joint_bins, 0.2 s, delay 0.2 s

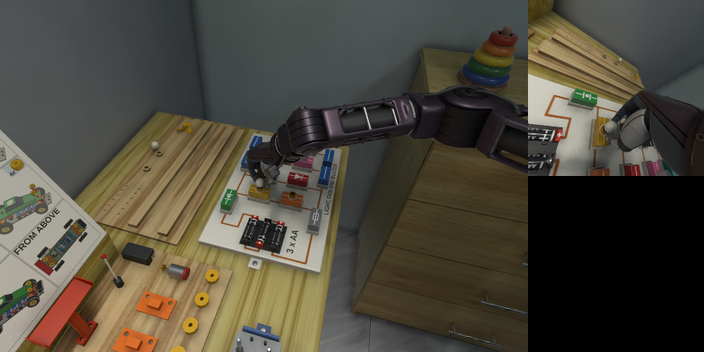R joints 71 72 -74 71 52 -68 64, 507 -563 68, 0 0 -100, 52 -85 0, 7, tips 10 26 104, 13 54 105, 6 38 58, -9 35 51, -18 34 46. Torso joints 568. Base. Camera 626 -80 568, -18 -69 -70, -97 24 2

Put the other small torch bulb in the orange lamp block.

128 128 128 128 128 128 128 37 127 129 128 128 128 128 128 128 129 128 128 129 128 128 130 128 128 128 128
